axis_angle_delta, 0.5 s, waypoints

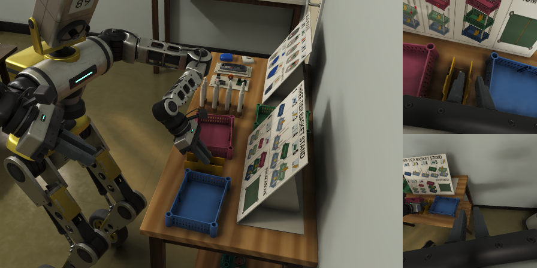R 456 -366 406, 63 43 -64, 56 -83 0, 15. L 487 101 71, 61 19 -77, 29 -96 -1, 22. Base. Camera 909 -804 920, -35 72 -60, 88 47 4

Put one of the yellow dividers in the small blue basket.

right position: 0.0 -0.1 0.0
left position: 0.2 0.0 -2.7; rotation: -0.64 -0.23 0.74 0.4
